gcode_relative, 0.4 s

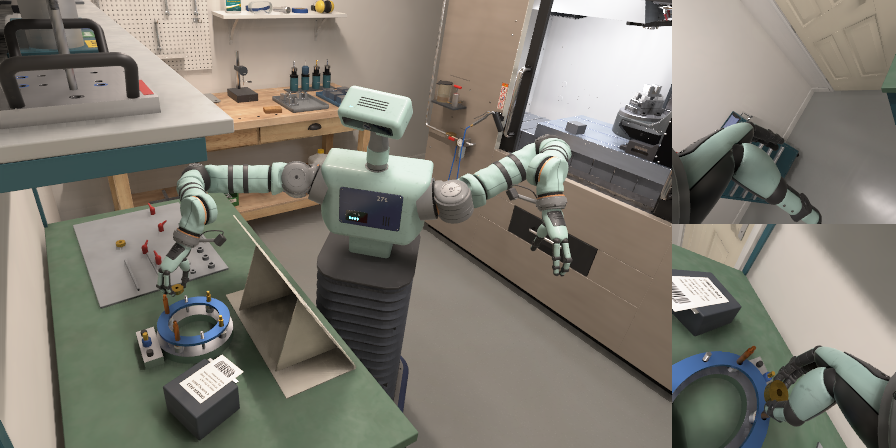R 511 -409 156, 0 0 -100, 91 -42 0, 22, tips 12 21 104, 20 55 105, 6 56 105. L 330 448 304, 0 0 -100, -91 -42 0, 81, tips 13 10 103, 18 -89 104, 3 -90 105. Base. Camera 1303 157 882, -85 -18 -50, -24 97 5

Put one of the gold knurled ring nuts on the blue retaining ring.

T1 G91 G1 X17.5 Y30.4 Z0.2 A0.0 B-0.2 C-16.3 S7.0
